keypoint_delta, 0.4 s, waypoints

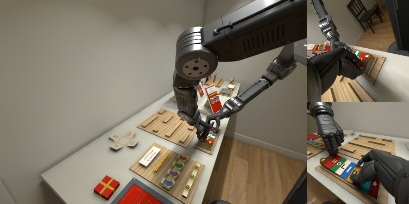R 323 461 644, -28 76 -58, -91 -2 41, 15, tips 14 20 104, 13 58 105, 5 36 62, -8 34 55, -17 33 50. L 245 448 561, 3 100 2, -88 4 -48, 5, tips 14 -29 104, 21 -50 106, 4 -43 103, -8 -34 48, -18 -35 43. Base. Camera 1296, 1 42 91, 100 -2 0

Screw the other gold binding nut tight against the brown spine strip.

R501504499504502501496501504t488498500i500501500m499500500r500500500l500500500 L500499500504500501496501496t500483494i496520493m501503499r500499499l500500500 B500500500
